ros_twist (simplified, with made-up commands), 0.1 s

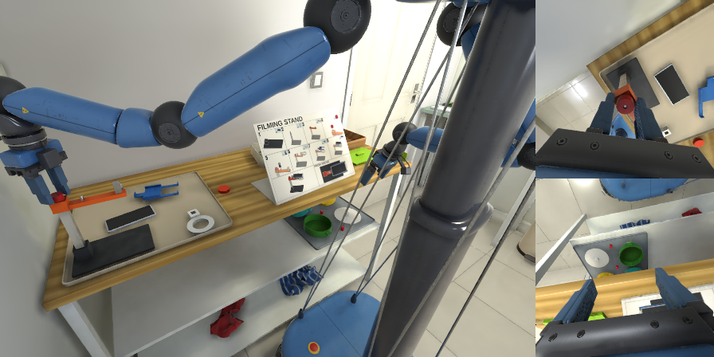R 226 -208 42, 35 0 -94, 0 100 0, 94. L 376 771 219, 0 1 -100, 76 -65 -1, 34. Base. Camera -307 584 538, 75 -44 -50, -51 -86 -1

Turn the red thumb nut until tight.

right_twist: {linear: {x: 0.000, y: 0.000, z: 0.000}, angular: {x: 0.00, y: 0.00, z: 0.00}}
right_gripper: {position: 0.094}
left_twist: {linear: {x: 0.000, y: 0.000, z: 0.000}, angular: {x: 0.00, y: 0.00, z: 0.00}}
left_gripper: {position: 0.000}
cmd_vel: {linear: {x: 0.000, y: 0.000}, angular: {z: 0.00}}
